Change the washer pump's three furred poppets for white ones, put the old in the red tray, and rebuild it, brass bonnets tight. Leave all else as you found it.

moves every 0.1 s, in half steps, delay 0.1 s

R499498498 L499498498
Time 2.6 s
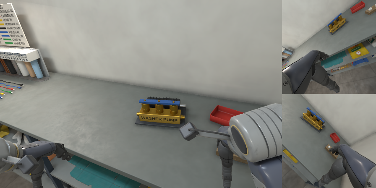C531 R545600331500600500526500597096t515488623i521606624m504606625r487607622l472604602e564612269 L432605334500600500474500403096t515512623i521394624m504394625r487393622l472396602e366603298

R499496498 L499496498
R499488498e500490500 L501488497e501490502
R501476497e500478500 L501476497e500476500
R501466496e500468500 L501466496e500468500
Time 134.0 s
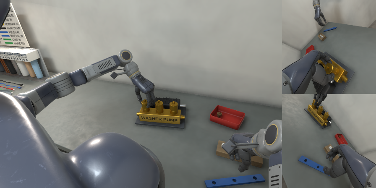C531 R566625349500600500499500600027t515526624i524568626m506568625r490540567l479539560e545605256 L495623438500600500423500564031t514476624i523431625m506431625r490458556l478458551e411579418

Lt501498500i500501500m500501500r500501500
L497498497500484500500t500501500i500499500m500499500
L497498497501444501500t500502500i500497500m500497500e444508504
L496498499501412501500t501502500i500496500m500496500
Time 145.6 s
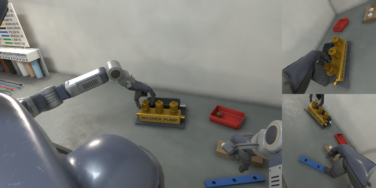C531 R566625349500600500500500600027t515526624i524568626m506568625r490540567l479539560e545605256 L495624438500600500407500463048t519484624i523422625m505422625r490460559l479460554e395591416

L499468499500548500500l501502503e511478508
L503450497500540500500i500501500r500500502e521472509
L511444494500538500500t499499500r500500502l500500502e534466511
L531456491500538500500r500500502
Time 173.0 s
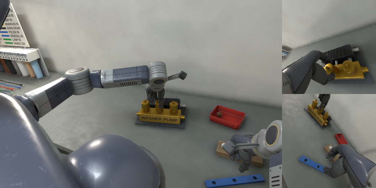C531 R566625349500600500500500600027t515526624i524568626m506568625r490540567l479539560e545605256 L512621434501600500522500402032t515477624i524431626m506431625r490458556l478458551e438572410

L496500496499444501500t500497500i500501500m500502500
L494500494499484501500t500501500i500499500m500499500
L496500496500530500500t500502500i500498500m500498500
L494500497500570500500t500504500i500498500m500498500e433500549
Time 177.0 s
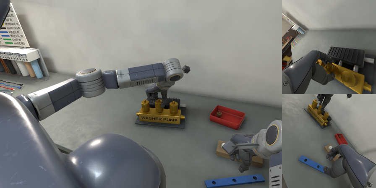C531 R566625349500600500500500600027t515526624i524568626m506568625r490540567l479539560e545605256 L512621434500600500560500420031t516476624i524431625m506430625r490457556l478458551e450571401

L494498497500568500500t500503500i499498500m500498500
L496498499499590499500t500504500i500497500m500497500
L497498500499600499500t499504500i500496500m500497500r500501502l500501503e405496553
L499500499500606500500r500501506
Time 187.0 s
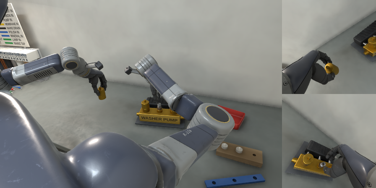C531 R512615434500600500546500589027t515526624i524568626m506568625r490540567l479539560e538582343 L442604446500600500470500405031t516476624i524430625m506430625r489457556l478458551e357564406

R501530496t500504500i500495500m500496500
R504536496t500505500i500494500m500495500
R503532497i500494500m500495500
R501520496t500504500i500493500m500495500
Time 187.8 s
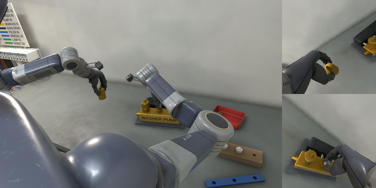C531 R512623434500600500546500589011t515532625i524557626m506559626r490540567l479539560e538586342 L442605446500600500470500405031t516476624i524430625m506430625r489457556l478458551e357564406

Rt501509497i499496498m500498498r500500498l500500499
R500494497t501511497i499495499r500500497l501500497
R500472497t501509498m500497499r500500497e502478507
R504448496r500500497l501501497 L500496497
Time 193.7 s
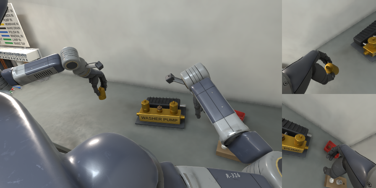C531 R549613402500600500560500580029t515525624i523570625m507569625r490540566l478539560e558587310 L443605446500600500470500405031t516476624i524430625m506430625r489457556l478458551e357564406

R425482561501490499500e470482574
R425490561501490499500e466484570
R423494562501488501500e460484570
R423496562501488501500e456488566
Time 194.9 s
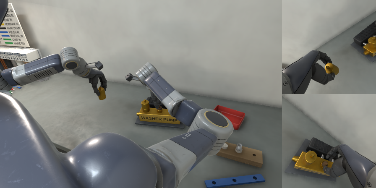C531 R512624434500600500546500589024t515528624i523567625m507566625r490540566l478539560e538586342 L442604446500600500470500405031t516476624i524430625m506430625r489457556l478458551e357564406

R500506497t500504500i500496500
Rt500499500i500496500m500495500
Ri500496500m500501500
Ri500496500m500501500
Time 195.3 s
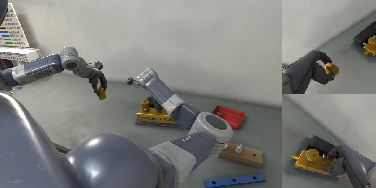C531 R512627434500600500546500589018t515530625i523563625m507562626r490540566l478539560e538588342 L442604446500600500470500405031t516476624i524430625m506430625r489457556l478458551e357564406

R501500496t500502500i501500500m500499500
Rt500507499i500500499m500496499
Rt501508498i499499499r500500497l501501497
R501500496t501508498i499496499m499495498
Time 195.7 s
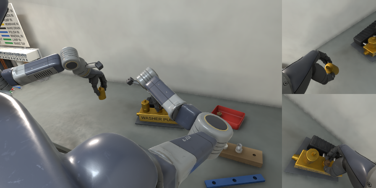C531 R512627434500600500546500589017t515530625i524562625m507562626r490540566l478539560e538588342 L442604446500600500470500405031t516476624i524430625m506430625r489457556l478458551e357564406

R503500494r500500497
Rr500500497l500500498
Rt501508498i499495499m500495498l500500498
Rt500509497i499495498m500494498r500500497l500501498
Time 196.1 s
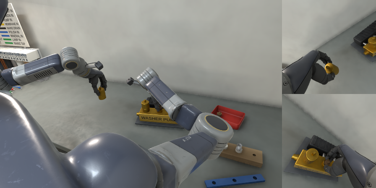C531 R512627434500600500546500589016t515531624i524562625m506562625r490540562l479540556e538588342 L442605446500600500470500405031t516476624i524430625m506430625r489457556l478458551e357564406

Rt500510497i499494498r500500497l501501498
R501488496l500501498
R501466496r500501498l500501498
R503446497r500501498l500500498e503468508
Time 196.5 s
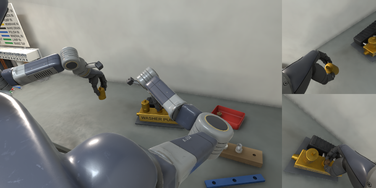C531 R512626434500600500546500589015t515532624i524561625m506562626r490540559l479541553e538588342 L442605446500600500470500405031t516476624i524430625m506430625r489457556l478458551e357564406

R503440497
R518440495t501506499i499496499m500496498r499501499l500501499
R542446493
R568460490500502500500r500502499
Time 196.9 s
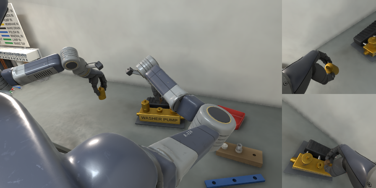C531 R514614434500600500546500589015t515531624i524561625m506561625r490541557l478541551e539581343 L442604446500600500470500405031t516476624i524430625m506430625r489457556l478458551e357564406

R586482488500506500500m500497499e528490474
R600494488500510500500e528494471
R602500487500510500500e525500471
R599506487501510501500e522504471
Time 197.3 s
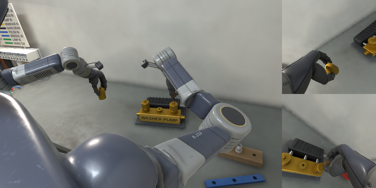C531 R532609432500600500550500587015t515530624i523561625m506561625r490543556l478542551e545579337 L442604446500600500470500405031t516476624i524430625m506430625r489457556l478458551e357564406

R599514487501510499500e518506476
R597520488501510499500e514508480
R595526488500510500500e510510481
R595530488500508500500e507508487
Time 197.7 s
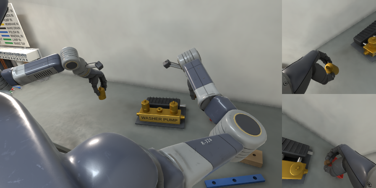C531 R554612429500600500557500582015t515530624i523561625m506561625r490543556l478542551e550580331 L442605446500600500470500405031t516476624i524430625m506430625r489457556l478458551e357564406

R595530488501508499500t500509498
R593530487501510499500t500508498
R593530487500510500500t500509497m500496498
R580532488500510500500t500510497i499495498m500495498
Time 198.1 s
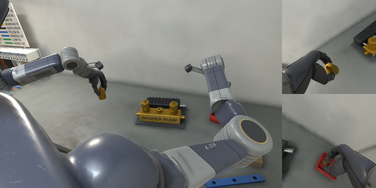C531 R575619427500600500562500578015t515531624i524561625m506561625r490543556l478542551e551582329 L442604446500600500470500405031t516476624i524430625m506430625r489457556l478458551e357564406

R555534492501510499500
R527528495501508499500t501510497
R508514497t501508498m500496499
R500504497t501507498i499496499m500497499
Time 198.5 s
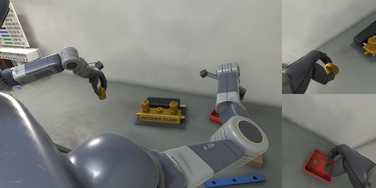C531 R589627426500600500567500574015t515531624i523561625m506561625r490543556l478542551e550583330 L443604446500600500470500405031t516476624i524430625m506430625r489457556l478458551e357564406

hold
hold
Rl500499500
hold
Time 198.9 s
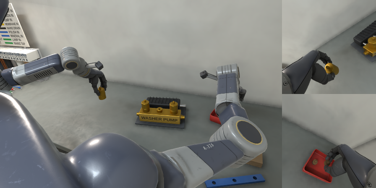C531 R589627426500600500568500574015t515531624i523561625m506561625r490543556l478542551e550583330 L443604446500600500470500405031t516476624i524430625m506430625r489457556l478458551e357564406

hold
hold
R497498497
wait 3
R498516496
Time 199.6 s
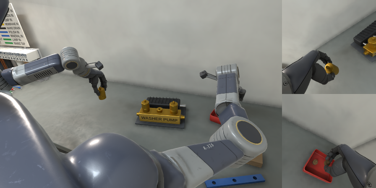C531 R588627426500600500568500574015t515531624i523561625m506561625r490543556l478541551e550583330 L442604446500600500470500405031t516476624i524430625m506430625r489457556l478458551e357564406

R498534496
R498544496
R498546496e493514504 Lt502487497i498507499
R500540497
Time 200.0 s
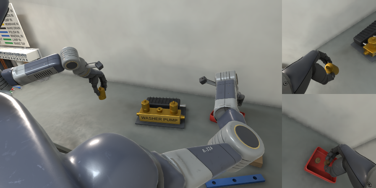C531 R588635426500600500568500574015t515531624i523561625m506561625r490543556l478541551e549586330 L442604446500600500470500405031t516476624i524430625m506430625r489457556l478458551e357564406

R500530497t501505499i500497499
R497516497t500502500i500499500m500499500
Rt500499500i500501500m500501500
Rt500498500i500502500m500502500 Lt501488497m500505498
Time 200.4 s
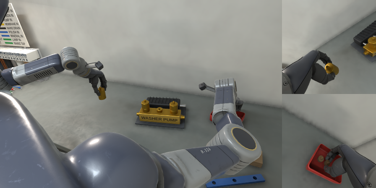C531 R588641426500600500568500574016t515530624i524562625m506561625r490543556l478541551e548589330 L442604446500600500470500405031t517476624i523429626m506430625r489457556l478458551e357564406

Ri500503500m500503500
Rt500499500m500502500
Rm500503500r500499502l500500501
Rr500500504l501497503
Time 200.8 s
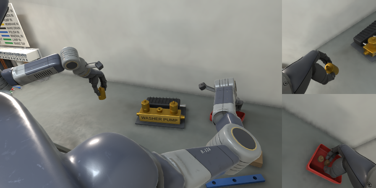C531 R588641426500600500568500574021t515528624i524565625m506564625r490543556l478541551e548589330 L442604446500600500470500405031t517476624i523429626m506430625r489457556l478458551e357564406

R500494497i500501500r500499503l501498505 Lt500487497
R498474496r500498506l500499503
R498450493l500500502
R497434483r499501503l500500502
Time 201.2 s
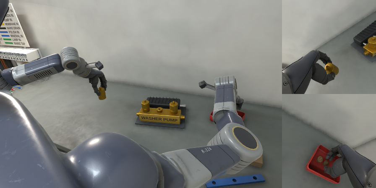C531 R588637426500600500568500574023t515528624i524565625m506566625r490541562l478539556e548588330 L443604446500600500470500405031t516475624i523429626m506430625r489457556l478458551e357564406

R495434468500502500500t500496500i500504500m500503500r500500502
R492456439500504500500r500500502l501500502e533500443
R487482413500504500500e538516417
R485498400499504501500m500501500r500499501l500500502e529528409
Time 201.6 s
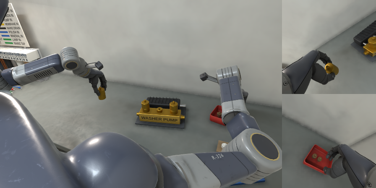C531 R587626416501600500569499572029t515525624i524569625m506569625r490541565l479539558e554586322 L442605446500600500470500405031t516475624i523429626m506430625r489457556l478458551e357564406

R485500397499504501500e519530410 Lt499487497
R485502400499504501500l500500501e512528412
R484502401499504501500e505526414
R484502401499504501500e498526415
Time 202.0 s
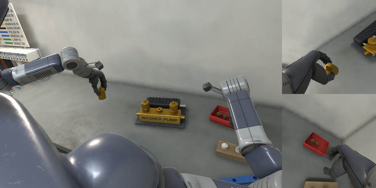C531 R584626394501600500572499570030t515524624i524569625m506569625r490540566l478539559e559592301 L443604446500600500470500405031t515475624i523429626m506430625r489457556l478458551e357564406

R485502406e494524419
R489510425499504501500e490522438
R490518449
R495516476499502501500
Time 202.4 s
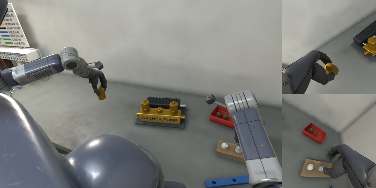C531 R581627376501600500574499568030t515524624i524569625m506569625r490540566l479539559e558597283 L443604446500600500470500405031t515475624i523429626m506430625r489457556l478458551e357564406

R498510493
hold
hold
hold
R497522497
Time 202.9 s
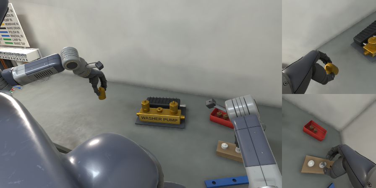C531 R580629375500600500574500567030t515524624i524569625m506569625r490540566l479539559e556599280 L443604446500600500470500405031t515475624i523429626m506430625r489457556l478458551e357564406

R497544497t500504500i500497500m500495500
R499548499t500505500i500496500
R500538497t500505500i500496500m500495500
R500520497t500504500i500496500m500494500
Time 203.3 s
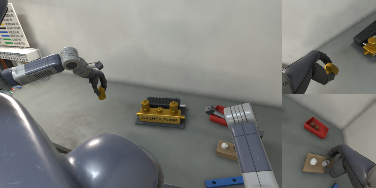C531 R580637374500600500574500567024t515527624i524567625m506565626r490540566l479539559e554604280 L443604446500600500470500405031t515475624i523429626m506430625r489457556l478458551e357564406

Rt500504500i500496500m500495500
R499502499t500504500i500496500m500494500 Lt502488497
Rt500500499i500495500m500500499
Rt500500499i500495500
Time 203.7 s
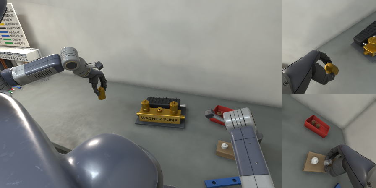C531 R580639374500600500574500567017t515530625i524562625m506561626r490540566l479539559e553605279 L442604446500600500470500405031t515475624i523429626m506430625r489457556l478458551e357564406

Rt501506499i500499500m500497499 Lt501487497
R499498499t501511498i499499499m500494499r500501498l500500499e504492501 Li499508498
R497480497t502515497i499497498m499493498r500500497l501500497e510484501
R499456499i499495498m499493497r500500497e513478507
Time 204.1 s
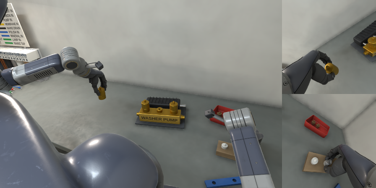C531 R580639374500600500574500567016t515530625i524561626m507561626r490540565l478539559e553604279 L443604446500600500470500405031t516475624i523429626m506430625r489457556l478458551e357564406

R496442502t501512497i499494498r500500497l501501497e516474510
R490438504m500492497r500500497e517470514 Lt500486496m500506498
R475442517500494500500m500493497r500500497l500500498e516470527
R458450535500490500500t500512496r500500497l500500498e515472539 Li499508498
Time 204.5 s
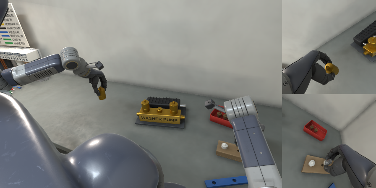C531 R579628375500600500574500567014t516531625i524562625m506560626r490540561l479540555e557599281 L443604446500600500470500405031t516475624i523430625m506430625r489457556l478458551e357564406

R443462548500490500500e512476551 Lt501484496i499509498m500507498
R432470557500490500500r500501497l500501498e508480561 Lt502483496m500508498
R428472558500488500500e504480565 Li499510498
R428474558500488500500e500480569
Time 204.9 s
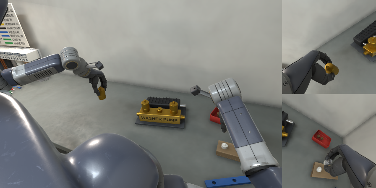C531 R568619385500600500568500573014t515531624i524562625m506560625r491540558l479540553e559593292 L443604446500600500470500405030t515475624i524430625m506430625r489457556l478458551e357564406

R428476558500488500500r499501499l500501499e496480571 Li499509498
R428476558500488500500e492478572 Lt501485496m500507498
R428474558501490501500e486476572 Lt501486497i499508498m500506498
R428476558501490501500t499511497m500493497r500502499e482478571
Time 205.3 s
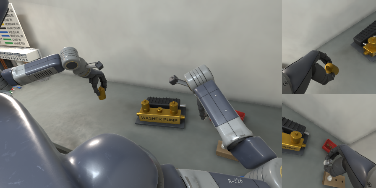C531 R552614399500600500561500579014t515531624i524562625m506560625r490542557l478541552e559588307 L443604446500600500470500405030t515475624i524430625m506430625r489457556l478458551e357564406

R429478559501488499500e476476574 Lt501487497i499507498
R429482559501488499500e472482570 Lm500505498
R426490560501490501500t500510498i499495499l500500499e466482570 Lt501487497
R426496560501490501500t500508498i499496499m500494498
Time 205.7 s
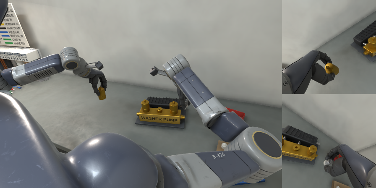C531 R536609413500600500554500584014t515531624i524561625m506560625r490543556l478542551e554583323 L442604446500600500470500405031t515476624i524430625m506430625r489457556l478458551e357564406

R426498560500488500500t500509498 Lt501485496i499508498m500506498
R428500558501488499500
R436514552l501500501
R449530542t500511497e460502539 Lt501484496i498508498m500507498
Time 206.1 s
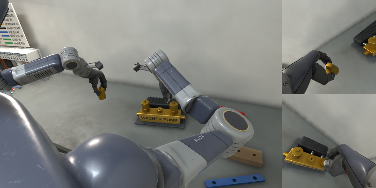C531 R517609429500600500546500589015t514530625i524561625m506560626r490543556l478542551e542581341 L442604446500600500470500405030t515475624i524430625m506430625r489457556l478458551e357564406

R471542522t500509497i500497499e476510519
R490544504501500501500t500510497m500494497
R500532497t500509498 Li499509498
Ri499497499
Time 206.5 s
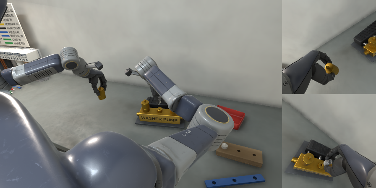C531 R511618434500600500546500589015t514531624i524561625m507560626r490543556l478542551e538583343 L442605446500600500470500405030t515475624i524430625m506430625r489457556l478458551e357564406

R501500496
hold
hold
hold
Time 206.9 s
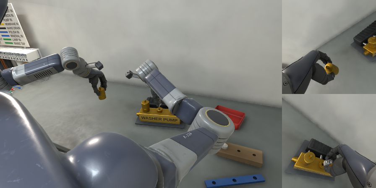C531 R512619434500600500546500589015t514530625i524561625m507560625r490544556l478542551e538584342 L442604446500600500470500405030t515475624i524430625m506430625r489457556l478458551e357564406

hold
hold
hold
R503498497
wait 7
Rt501510497r500499500
R501504496
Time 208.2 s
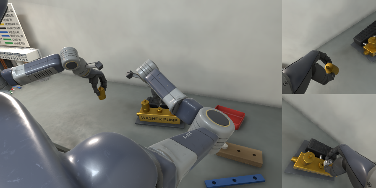C531 R512619434500600500546500589015t514530625i524561625m507560625r490544556l478542551e539584342 L442604446500600500470500405030t515475624i524430625m506430625r489457556l478458551e357564406

R500514497
R500520497
R498518496
R501510496
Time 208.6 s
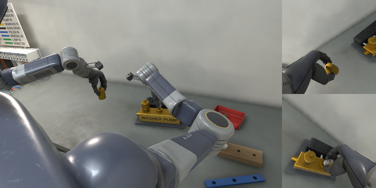C531 R512622434500600500546500589015t515531624i524561625m507560625r490543556l478541551e538586342 L442604446500600500470500405030t515475624i524430625m506430625r489457556l478458551e357564406

hold
R500500497
hold
R500498497
R501502496
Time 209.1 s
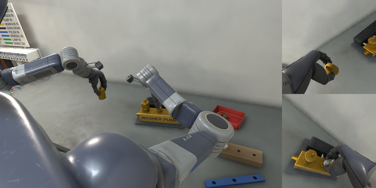C531 R512624434500600500546500589015t515531624i524561625m507560625r490543556l478541551e538587342 L442604446500600500470500405030t515475624i524430625m506430625r489457556l478458551e357564406

R501510496
R500514497t500505499i500498500m499496499
Rt500501500i500499500m500499500
R500500497t500499500i500501500m500501500
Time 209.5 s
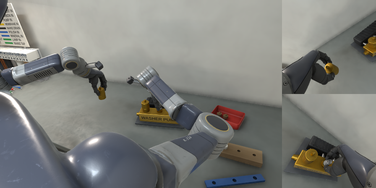C531 R512626434500600500546500589015t515530624i524562625m507560625r490543556l478541551e538588341 L442604446500600500470500405030t515475624i524430625m506430625r489457556l478458551e357564406

Rt500498500i500503500m501503500
Rt500497500i500504500m500504500
Rt500495500i500505500m500507500r500499502l500499501
R501488496t500497500
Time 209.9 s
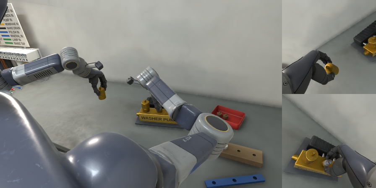C531 R512626434500600500546500589021t515528625i524564626m507563626r490543556l478541551e538588341 L442604446500600500470500405030t515475624i524430625m506430625r489457556l478458551e357564406

R501464496r500498506l500498505
R503442494r500499504l500499504e506464508
R504434490
R518442470500496500500t500501500r500500502l501500502 L513496495500494500500
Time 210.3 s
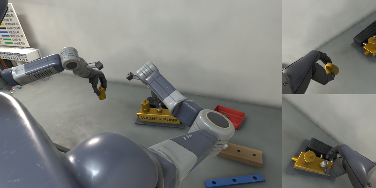C531 R512619434500600500546500589028t515525625i524568626m507568626r490540561l478539556e539584342 L442605446500600500470500405030t515475624i524430625m506430625r489457556l478458551e357564406

R536466440500490500500 L539496491500480500500
R553486418500488500500r500500502 L569498483500468500500
R562500410499486501500r500500502l500500502e556524415 L593498478501464501500
R559506410499486501500r500500502e550522410 L603496479501464501500
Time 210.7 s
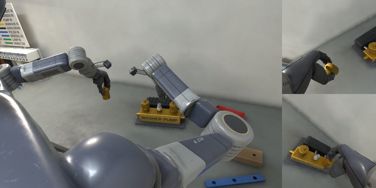C531 R519611422500600500541499591028t515525625i524568626m507569626r490541563l479539557e548584333 L450605445501600500484500401030t515475624i524430625m506430625r489457556l478458551e367562412

R555512411500486500500r500500502e540528406 L603496479500464500500
R552514411500486500500e531530405 L601498478500464500500
R553516410499486499500e523532398 L601498478500466500500
R555516411500486500500e513530396 L603496479500466500500t502485496
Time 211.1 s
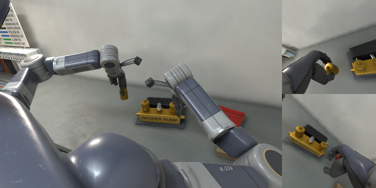C531 R532614403500600501531499595028t515526625i524568626m507569626r490541566l478539559e557590311 L473605441500600500512500401030t515475624i524430625m506430625r489457556l478458551e398559420

R555518411499486501500e504528398 L603498480500466500500
R553518413497486500500e495528401 L603498480501466499500
R551516416500486500500e487526404 L599498481501466499500
R551516416500486500500 L585502484500466500500
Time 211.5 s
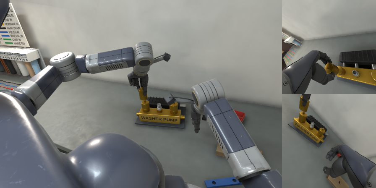C531 R544618383500600500520500598028t515526625i524568626m507569626r490541566l478539559e558597287 L497604436500600500538500407030t516475624i524430625m506430625r489457556l478458551e429559414

R552516414499488499500 L562516487500466500500
R552516414499488499500 L535522492501472499500
R552516414499486501500 L510514498501486499500
R548514421499486501500e470508438 L496504502501496499500
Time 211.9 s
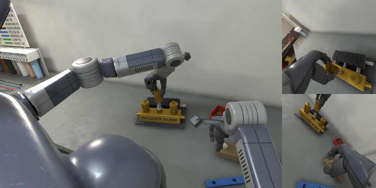C531 R556622364500600501511499599028t515526625i524568626m507569626r490541566l478539559e551603267 L512608433499600500559500419030t516475624i524430625m506430625r489457556l478458551e450561401

R537510436499486499500
R526508453499488499500
R514504474
R504502493500498500500 L499498499
